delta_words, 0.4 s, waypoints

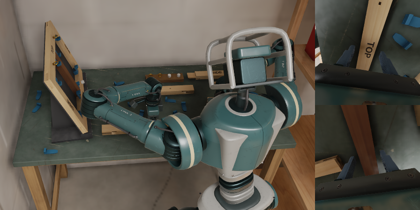R 317 1118 1136, 0 100 0, 100 0 4, 64. L 17 1106 1101, 1 100 0, -12 0 99, 64. Base. Camera 1149, 3 67 74, 100 -4 0

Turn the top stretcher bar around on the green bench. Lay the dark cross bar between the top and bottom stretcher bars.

R down 15 away 1 close 40 L down 25 away 1 tipaway 0 close 40 B500500500
